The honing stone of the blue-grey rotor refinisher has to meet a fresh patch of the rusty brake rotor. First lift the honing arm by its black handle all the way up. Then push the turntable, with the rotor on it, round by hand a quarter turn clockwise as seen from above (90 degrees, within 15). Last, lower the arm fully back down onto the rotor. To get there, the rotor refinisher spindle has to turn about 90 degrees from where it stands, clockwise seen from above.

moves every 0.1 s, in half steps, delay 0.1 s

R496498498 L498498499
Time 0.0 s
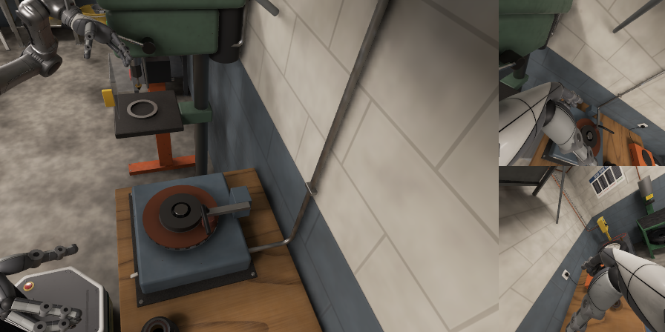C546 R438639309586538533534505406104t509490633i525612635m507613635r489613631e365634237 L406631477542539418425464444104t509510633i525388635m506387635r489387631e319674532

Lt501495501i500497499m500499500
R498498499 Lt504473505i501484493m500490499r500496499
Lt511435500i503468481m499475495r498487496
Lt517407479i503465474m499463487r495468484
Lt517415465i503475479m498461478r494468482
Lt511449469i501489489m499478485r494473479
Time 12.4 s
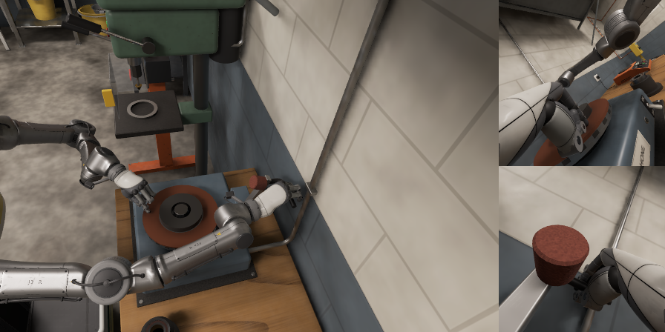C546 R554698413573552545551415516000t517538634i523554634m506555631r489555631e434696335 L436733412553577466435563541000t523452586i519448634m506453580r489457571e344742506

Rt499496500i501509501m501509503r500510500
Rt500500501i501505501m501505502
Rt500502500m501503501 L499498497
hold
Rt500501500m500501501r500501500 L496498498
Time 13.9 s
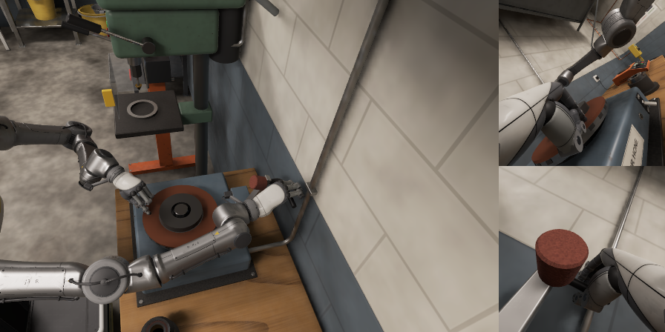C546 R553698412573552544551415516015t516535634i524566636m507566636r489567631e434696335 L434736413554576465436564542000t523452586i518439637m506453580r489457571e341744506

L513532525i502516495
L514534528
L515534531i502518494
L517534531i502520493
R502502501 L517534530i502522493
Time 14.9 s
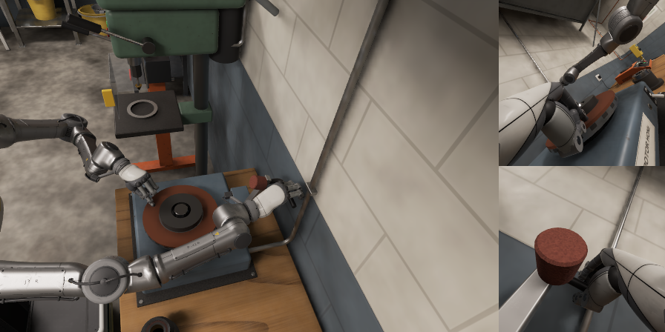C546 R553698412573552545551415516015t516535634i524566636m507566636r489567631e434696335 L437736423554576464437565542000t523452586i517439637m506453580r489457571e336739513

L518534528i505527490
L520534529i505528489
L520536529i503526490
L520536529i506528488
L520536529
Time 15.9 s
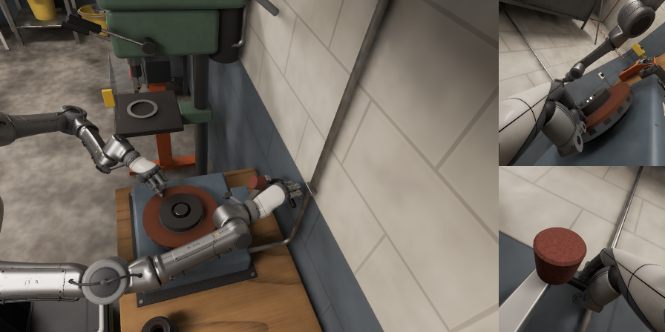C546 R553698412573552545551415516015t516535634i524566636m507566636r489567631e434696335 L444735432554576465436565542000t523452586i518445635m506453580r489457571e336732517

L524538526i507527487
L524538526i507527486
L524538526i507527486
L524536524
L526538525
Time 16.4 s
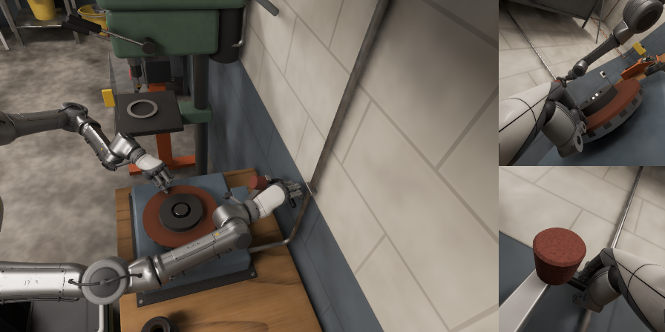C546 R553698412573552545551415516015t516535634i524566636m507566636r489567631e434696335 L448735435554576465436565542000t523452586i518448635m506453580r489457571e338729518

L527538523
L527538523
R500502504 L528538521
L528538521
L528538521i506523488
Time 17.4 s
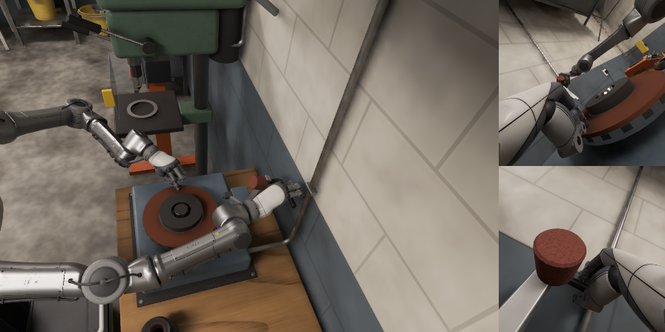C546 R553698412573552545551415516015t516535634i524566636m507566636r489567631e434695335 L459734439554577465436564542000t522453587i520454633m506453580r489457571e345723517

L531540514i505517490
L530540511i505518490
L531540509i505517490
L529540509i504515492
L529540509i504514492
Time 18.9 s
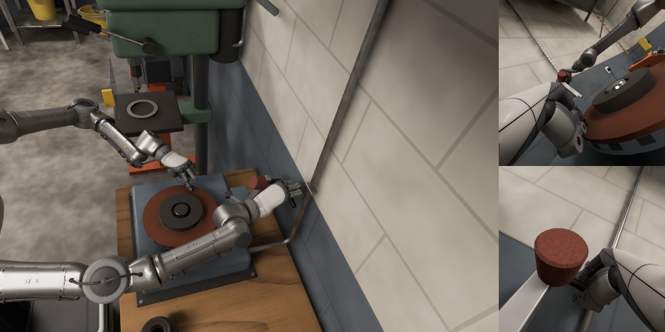C546 R553698412573552544551415516015t516535634i524566636m507566636r489567631e434695335 L469734440554577465435564542000t522453587i520451634m506453580r489457571e352720514

Rt501505500i500495500m500494500r500495500 L503506499499500497500i498510495
R493496497t501505500i500494500r500495500 L498482499498500495500
R483486494t501505500i500494500m500494500r500495500 L489458504495498491500i499510495
R470474493500498500500t501504500i500494500m500494500r500495500 L475440511492498488500
R460466491502498501500t500503499i500498499m500499499r500494500 L461438520493500486500i499496502
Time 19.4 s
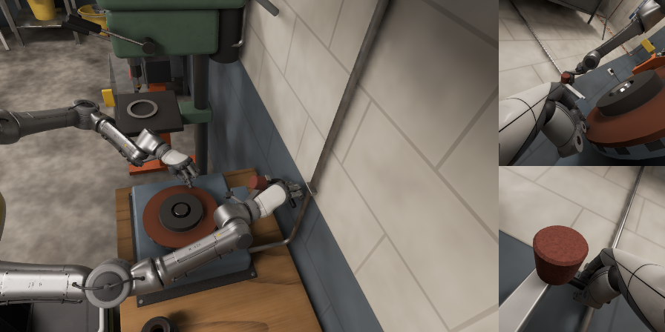C546 R553698412572553544551416516004t517539635i525559636m507560636r489561631e434699333 L470731441557574464437567539000t523452587i520458630m506453580r489457571e350722515

R453460488501496503500t502515495i499495497m500499498r500494500 L454444524493500486500i499493503
R446460485501496503500t503527489i498490495m499496497 L454454524492500488500i499493503
R438460481501496503500t504533484i497486493m499493496 L461464520493500490500
R430462480503496503500t504531485 L469470517495500491500
R425466477502496505500t503526488i499491495m500499499r500501500 L478478510496500494500
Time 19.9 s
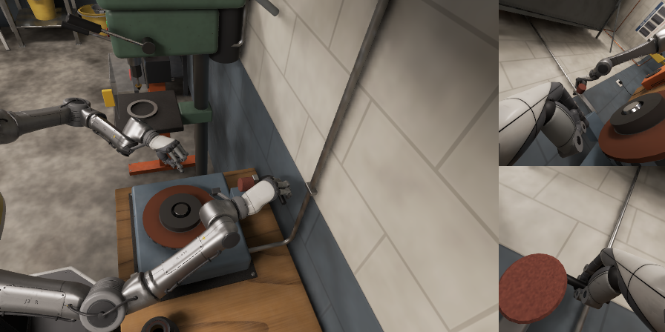C546 R542690409570554546553417517000t517543633i523553633m506553633r489554631e432708323 L460717447564565460445576534000t523452587i519452633m506453580r489457571e340724520

R419470475500496504500t502510495i501501499m501507502r500507500 L487490505
R417478474500496504500t499494500i502513502m501509502r500513500e486528459 L494496499
R417486474502496505500t498488501i502517503m501515503r500511500e484530462
R417498474501496507500t498490501r500509500e482530461
R420512473499494506500e479532460
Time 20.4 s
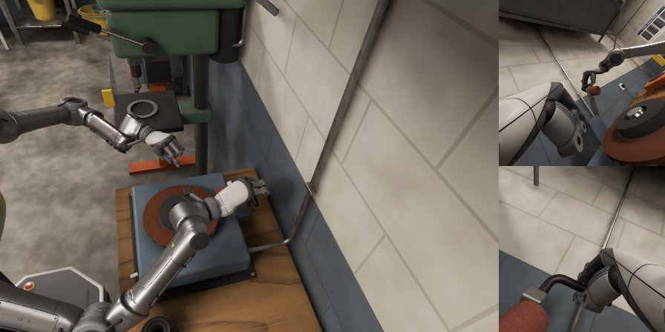C546 R522686403568555549555418517014t516533634i524564635m507562634r489565631e427719311 L457714449566563459447578533000t523452587i519451633m506453580r489457571e337724521

R424524473499494506500i500501500
R427532476499496506500t501507499
R433540479499496506500t502510499
R440546482499496506500t502511499
R449546486501496507500t502513499
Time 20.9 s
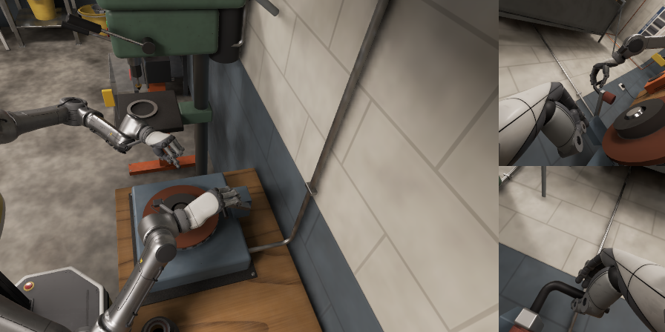C546 R502693396564558551557420518029t514524635i525570636m507569635r489569631e420730300 L457714449566563459447578533000t523452587i519451633m506453580r489457571e337724521

R457546488501496507500t502513499
R463542490500496504500t502513498e474530484
R470538493500496504500t502512498e477526488
R478532495e483520490
R482528496t502510497e486514492
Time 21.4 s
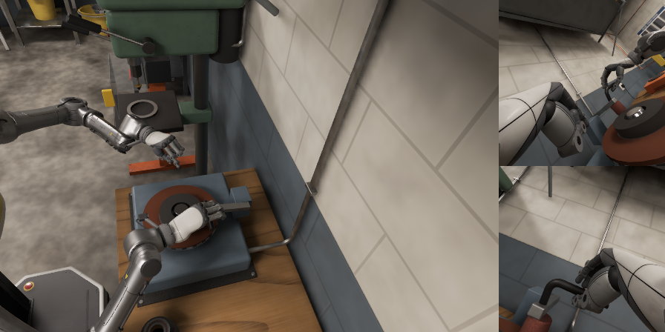C546 R492706393560559553560422519022t515531635i525570636m507569635r489569631e411739294 L457714449566563459447578533000t523452587i519451633m506453580r489457571e337724521

R485522495499498502500t501506497i500502499m500503500r500503500e489512495
R486516496t500501498i500505500m500506500r500506500e491508496
R490510498t500498499
R495512498499500502500t499495500
R496510498t499493501
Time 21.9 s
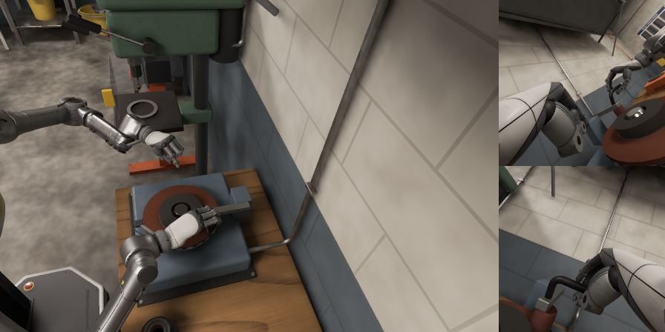C546 R489712392559560554560423520023t516535633i525574636m507574635r489574631e408743292 L457714449566563459447578533000t523452587i519451633m506453580r489457571e337724521

R498504499501500503500t499494501
hold
hold
R489490491t500498500i500502500m500502500r500501500
R480480482t499495500i500505500m500505500r500505500
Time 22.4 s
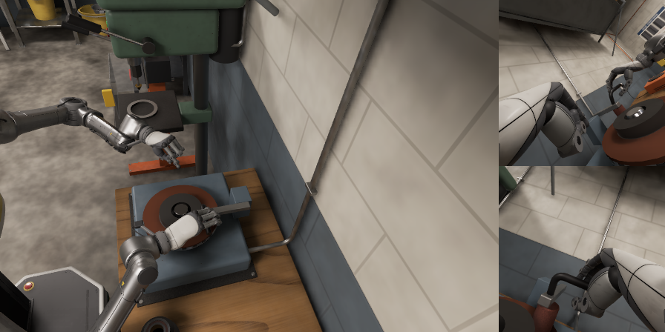C546 R489713392558561554561424519031t515527634i525574636m507575635r489575631e407743291 L457714449566563459447578533000t523452587i519451633m506453580r489457571e337724521

R467466470t499491500i500508500m500508500r500508500
R456456461t498489500i500510500m500510500r500510500
R449446453t498489500i500511500m500511500r500511500
R448444450t498491500i500510500m499510500r500510500
R452450456t499494500e494476464
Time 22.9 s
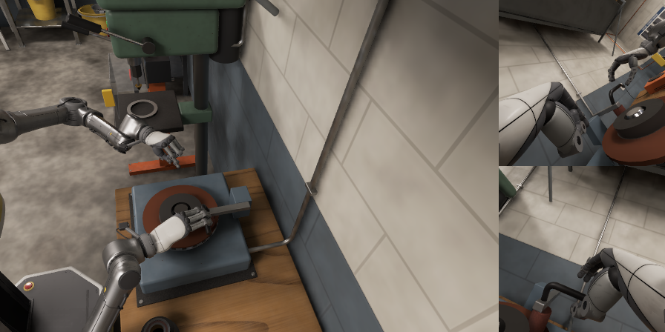C546 R480704384558560554561423519054t513516634i525586636m507586635r489587631e406740283 L457714449566563459447578533000t523452587i519451633m506453580r489457571e337724521

R459460464e495480472
R471470476e498484479
R483480484e499488487
R491490491e500494496
R495496498
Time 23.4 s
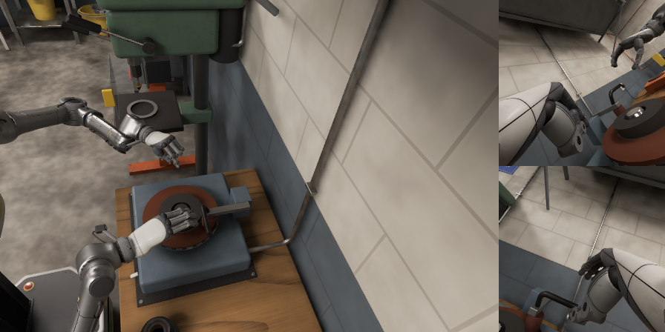C546 R471695376558560554561423519066t512510634i525592636m506592635r489593631e404735275 L457714449566563459447578533000t523452587i519451633m506453580r489457571e337724521

hold
hold
hold
hold
hold
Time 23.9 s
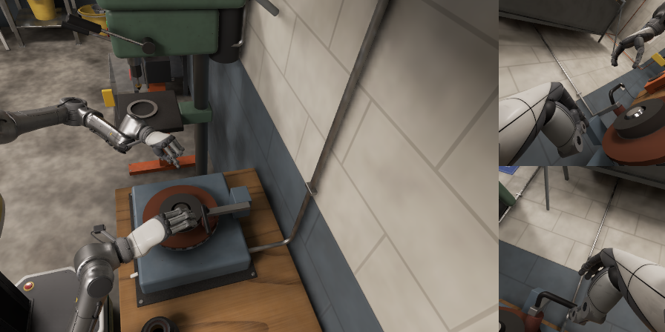C546 R471694375558561554561424519066t512510634i525592636m506592635r489593631e404734275 L457714449566563459447578533000t523452587i519451633m506453580r489457571e337724521

hold
hold
hold
hold
hold
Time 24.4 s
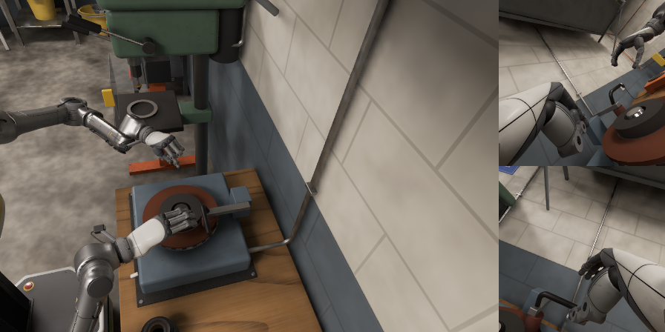C546 R471694375558561554561424519066t512510634i525592636m506592635r489593631e404734275 L457714449566563459447578533000t523452587i519451633m506453580r489457571e337724521

done
